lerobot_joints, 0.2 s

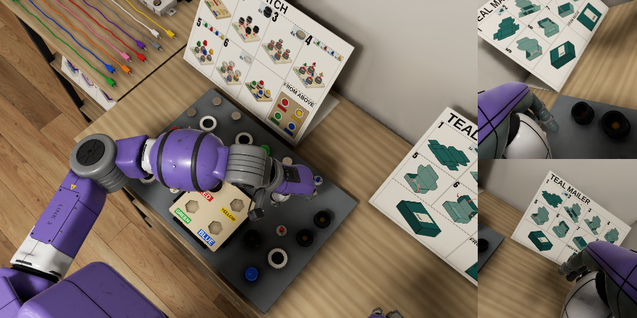R joints 144 52 -73 113 -97 98 -122, 500 -180 268, 0 0 -100, 100 0 0, 96, tips 15 -12 123, 21 106 124, 4 106 125, -13 107 122. L joints 120 36 -74 89 72 -70 25, 632 85 105, -1 0 -100, -88 47 1, 33, tips 15 -13 124, 15 -80 126, 6 -43 74, -10 -40 66. Torso joints 329. Base. Camera 350 -79 987, 26 33 -91, 77 -63 0
{"right_j1.pos": 144.2, "right_j2.pos": 52.3, "right_j3.pos": -72.5, "right_j4.pos": 112.5, "right_j5.pos": -97.1, "right_j6.pos": 98.1, "right_j7.pos": -121.8, "right_grip.pos": 100, "right_thumb_x.pos": 14.9, "right_thumb_y.pos": -12.0, "right_thumb_z.pos": 123.1, "right_index_x.pos": 21.1, "right_index_y.pos": 105.6, "right_index_z.pos": 124.2, "right_middle_x.pos": 3.9, "right_middle_y.pos": 106.3, "right_middle_z.pos": 125.3, "right_ring_x.pos": -12.6, "right_ring_y.pos": 106.7, "right_ring_z.pos": 121.6, "left_j1.pos": 119.6, "left_j2.pos": 35.6, "left_j3.pos": -74.4, "left_j4.pos": 88.5, "left_j5.pos": 72.0, "left_j6.pos": -69.8, "left_j7.pos": 24.8, "left_grip.pos": 35, "left_thumb_x.pos": 14.8, "left_thumb_y.pos": -13.5, "left_thumb_z.pos": 124.4, "left_index_x.pos": 14.7, "left_index_y.pos": -80.2, "left_index_z.pos": 125.5, "left_middle_x.pos": 6.2, "left_middle_y.pos": -43.1, "left_middle_z.pos": 74.4, "left_ring_x.pos": -10.1, "left_ring_y.pos": -40.3, "left_ring_z.pos": 65.6, "t1.pos": 328.8, "forward.pos": 0.0, "left.pos": 0.0, "turn_left.pos": 0.0}

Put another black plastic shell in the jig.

{"right_j1.pos": 144.2, "right_j2.pos": 52.3, "right_j3.pos": -72.5, "right_j4.pos": 112.5, "right_j5.pos": -97.1, "right_j6.pos": 98.1, "right_j7.pos": -121.8, "right_grip.pos": 100, "right_thumb_x.pos": 14.9, "right_thumb_y.pos": -12.0, "right_thumb_z.pos": 123.1, "right_index_x.pos": 21.1, "right_index_y.pos": 105.6, "right_index_z.pos": 124.3, "right_middle_x.pos": 3.9, "right_middle_y.pos": 106.3, "right_middle_z.pos": 125.3, "right_ring_x.pos": -12.6, "right_ring_y.pos": 106.7, "right_ring_z.pos": 121.6, "left_j1.pos": 119.4, "left_j2.pos": 26.9, "left_j3.pos": -75.1, "left_j4.pos": 79.1, "left_j5.pos": 69.6, "left_j6.pos": -68.0, "left_j7.pos": 23.5, "left_grip.pos": 34, "left_thumb_x.pos": 14.9, "left_thumb_y.pos": -14.0, "left_thumb_z.pos": 124.4, "left_index_x.pos": 14.8, "left_index_y.pos": -80.4, "left_index_z.pos": 125.6, "left_middle_x.pos": 6.2, "left_middle_y.pos": -43.1, "left_middle_z.pos": 74.5, "left_ring_x.pos": -10.1, "left_ring_y.pos": -40.3, "left_ring_z.pos": 65.7, "t1.pos": 328.9, "forward.pos": 0.1, "left.pos": 0.1, "turn_left.pos": 0.0}
